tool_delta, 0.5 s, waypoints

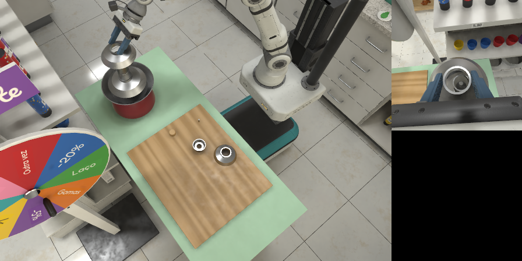R -298 878 763, -55 72 -41, -59 0 81, 51. Base. Camera 1274, 0 90 43, 100 0 0

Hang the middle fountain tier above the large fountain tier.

R455507552499500500486 B500500500
